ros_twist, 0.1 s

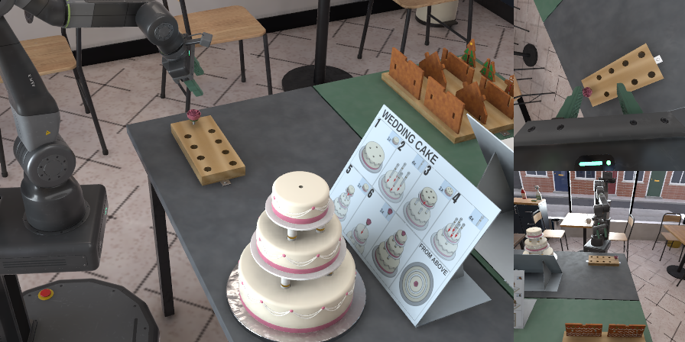R 430 160 1022, 37 34 -86, -5 -92 -38, 56. Base. Camera 465 -1424 1913, 6 80 -60, 100 -7 0

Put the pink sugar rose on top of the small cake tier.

twist: {linear: {x: -0.030, y: 0.220, z: -0.089}, angular: {x: -0.42, y: -0.13, z: 0.53}}
gripper: {position: 0.056}
cmd_vel: {linear: {x: 0.000, y: 0.000}, angular: {z: 0.00}}
